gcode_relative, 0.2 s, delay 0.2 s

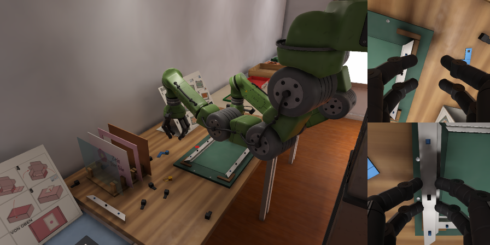R 423 -249 73, 0 3 -100, -7 100 3, 14, tips 19 -14 146, 18 15 146, -18 15 146, -18 -15 146. L 576 43 144, -3 -1 -100, 96 27 -3, 29, tips 18 23 146, 18 -23 146, -18 -22 146, -18 23 146. Base. Camera -10 782 668, 53 -72 -44, -82 -58 -3

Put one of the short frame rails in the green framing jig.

T1 G91 G1 X0.5 Y0.4 Z-1.5 A0.0 B0.0 C0.0 S0.0
T2 G91 G1 X0.0 Y0.0 Z0.0 A0.0 B0.0 C0.0 S28.7
